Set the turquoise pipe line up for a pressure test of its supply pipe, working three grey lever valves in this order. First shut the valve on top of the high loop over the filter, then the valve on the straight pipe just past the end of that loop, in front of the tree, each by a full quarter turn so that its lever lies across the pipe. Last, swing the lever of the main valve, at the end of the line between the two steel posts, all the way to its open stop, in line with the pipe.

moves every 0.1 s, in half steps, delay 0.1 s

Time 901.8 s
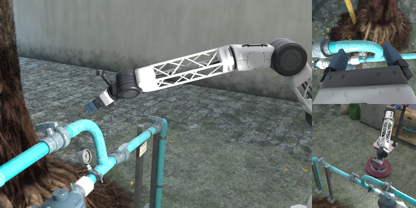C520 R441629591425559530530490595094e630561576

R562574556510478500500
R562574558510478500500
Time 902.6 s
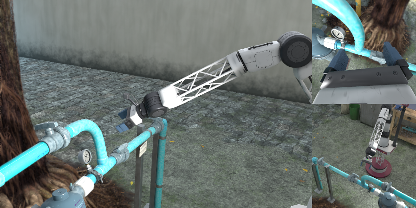C520 R464659615417555512498476597094e641555588

R533556548504478499500
R535560560504476499500
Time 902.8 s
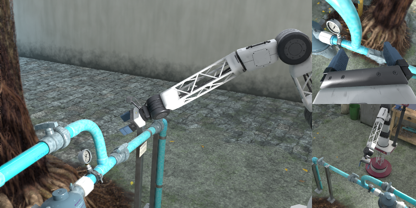C520 R468665620417555507492475596094e639553591

R540570572504472499500
R542572574504470499500
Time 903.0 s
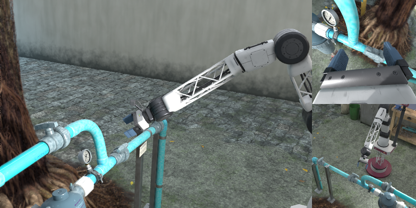C520 R473673628417556499481473594094e637555597

R538568571505470497500
R534560562505474497500
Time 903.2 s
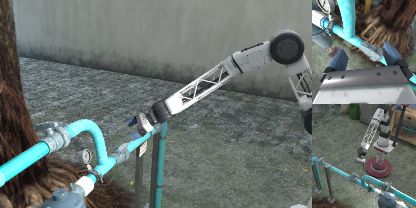C520 R476679634417556493473472592094e636556600

R528552551505478497500
R521540537502484498500
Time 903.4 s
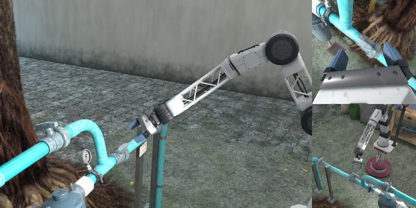C520 R480685641419557485463471588094e634558606

R513526525500490498500
R506512509
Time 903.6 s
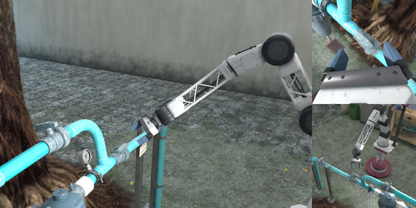C520 R482689645421558481457470585094e633560609

hold
R500500500
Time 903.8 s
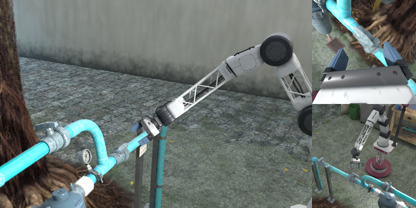C520 R483691646421558479456470584094e632560610

hold
R490506498
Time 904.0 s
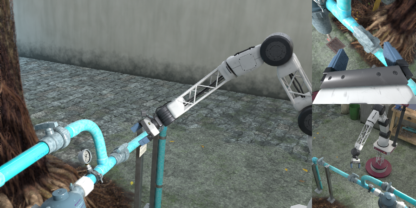C520 R483691646421558479456470584094e632560610

R473518492
R454534486500498502500
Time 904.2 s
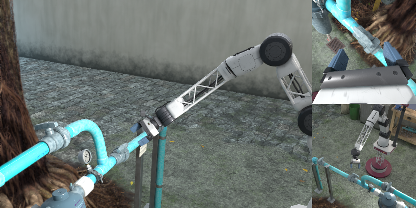C520 R482692646421558479456470584094e632561611

R440544484
R437550481
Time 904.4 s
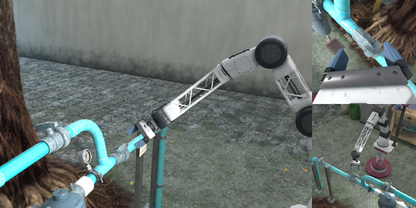C520 R476696644421558479455470584094e627564611

R440542484
R453534488502500500463
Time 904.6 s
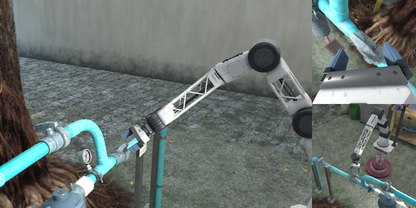C520 R470701642421558478455470584094e621568612

R467524491
R481512494
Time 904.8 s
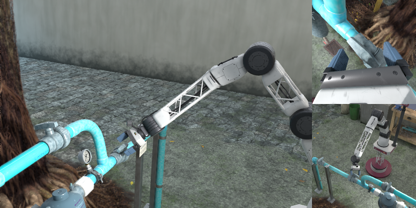C520 R464705641421558479455469584094e614573612

R493506496
hold
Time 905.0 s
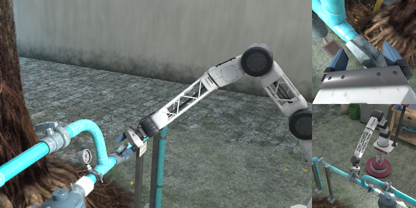C520 R463706641421558479455469584086e614573612

R500500500
hold
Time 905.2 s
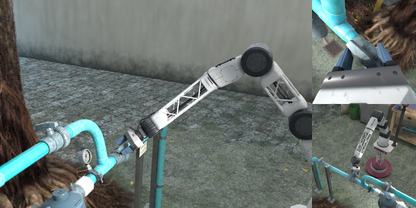C520 R464706640421558478454469584059e613573612

hold
hold
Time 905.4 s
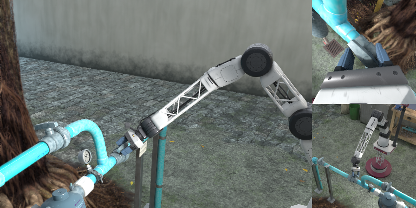C520 R464706640422558478454469583059e613573612

R494496509496510501500
R492498511491520502500
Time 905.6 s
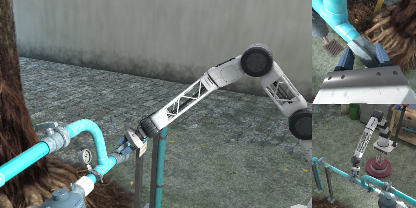C520 R464706640421558478454470584059e613573612

R489498512487528503500
R487498514483536505500
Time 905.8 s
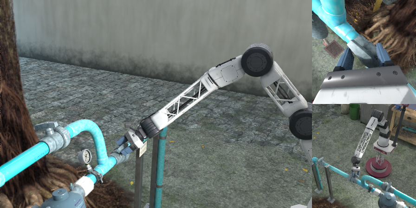C520 R464706640421557480458471586062e613573612

R487498514483536505500
R487498514485532505500
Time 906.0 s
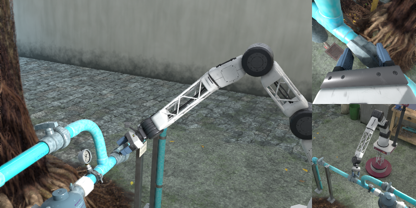C520 R464706640419556484464475590063e614573611

R487498514487530505500
R487498514487528505500
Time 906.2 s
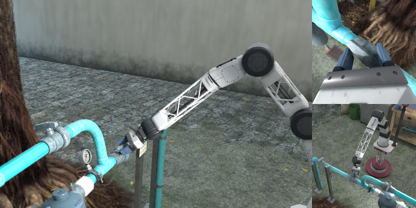C520 R463706641418556486469477592063e614573610

R487498512487528505500
R487498514487530505500
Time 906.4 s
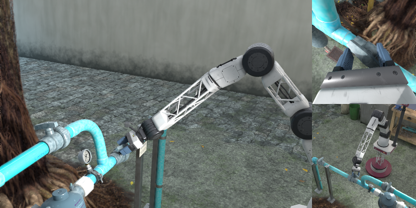C520 R463706641418555488472478593063e614573610

R487498514485530505500
R487498514487530505500
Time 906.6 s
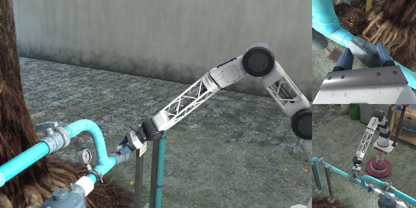C520 R463706641417555491476480595064e614573609

R487498514487530505500
R487498514487530505500
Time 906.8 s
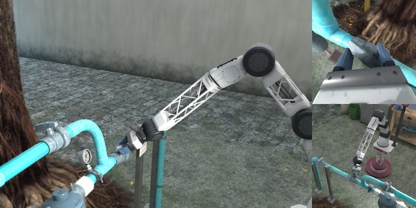C520 R463706641416554493480481596064e614573609

R487498514487530505500
R487498514487530505500
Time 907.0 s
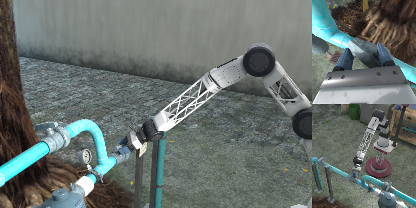C520 R463706641416554495484484597064e614572608

R487498516483538505500
R486498518478546506500
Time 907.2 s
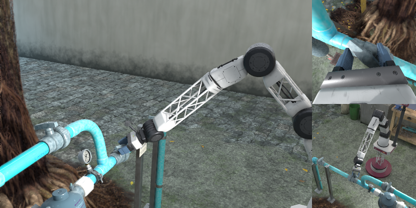C520 R463706641416553499489486598064e615572608

R488498518478548508500
R488498518478548508500
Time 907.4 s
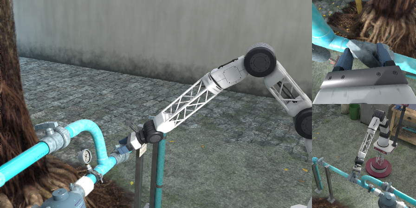C520 R463705642415553505501492600064e615572607

R488500520476550507500
R490500520476548507500
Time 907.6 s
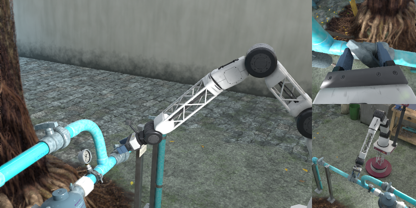C520 R463705643416552513513498599064e615572605

R490500520476548507500
R492502521476548507500
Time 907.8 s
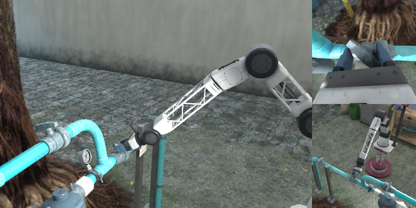C520 R463705643417553519525503597064e615573603

R492502521478548508500
R494502521478550508500
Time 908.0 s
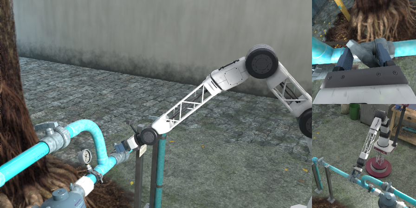C520 R463705644419553526536509593064e615573602

R494502521476552509500
R494504521476550507500
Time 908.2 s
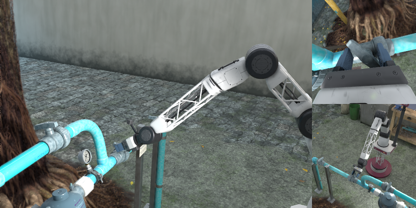C520 R463705644423555534549516586064e614572600

R496504522476552509500
R496504522476552509500
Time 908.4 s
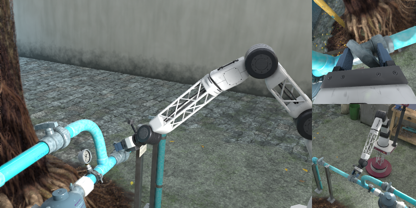C520 R463705645426556538556520581064e613572600

R498506522476552509500
R498506520478552510500
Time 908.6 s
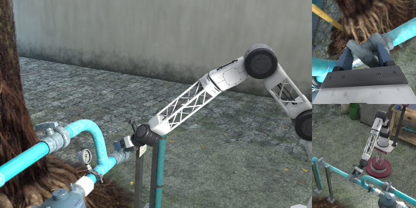C520 R463705645430558543565525572064e612572599

R498506520478548508500
R498508518480544508500
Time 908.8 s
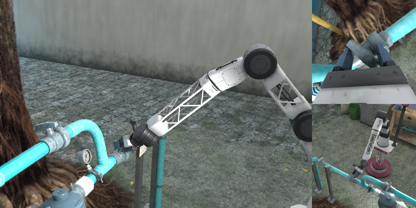C520 R464705645435559548572529562064e611572598

R498508518482540507500
R498508518484536507500
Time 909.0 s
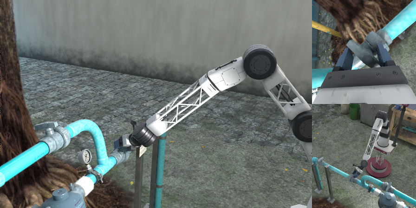C520 R464705646439561550577532555064e611572597

R498508518486534507500
R498508518489534506500
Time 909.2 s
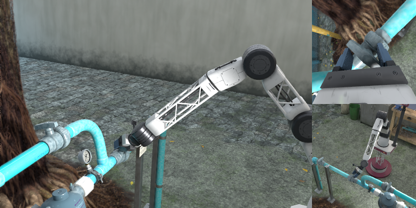C520 R464705646442562552580535548064e610573597

R499510516489534506500
R499510516487534505500
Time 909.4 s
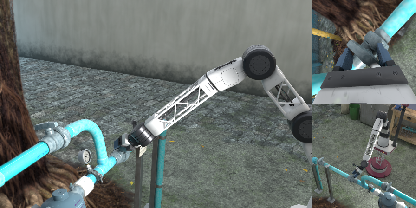C520 R464705646443563553581535547065e610573597

R500500500500500500500
hold
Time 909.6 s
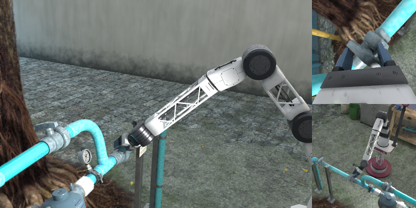C520 R464705646442562552580535549063e610572597

hold
hold
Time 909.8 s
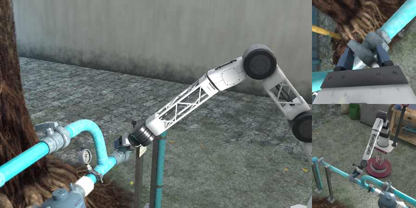C520 R464705646441562551579534551060e611572597

hold
R502498500502500500534
R504494499506492501500
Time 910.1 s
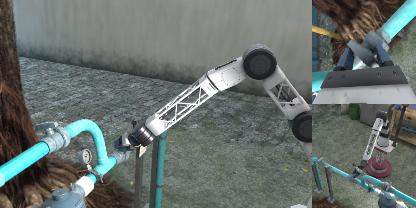C520 R464705646441562551579533551060e611572597

R511484498504494503500
R519472498497500504500
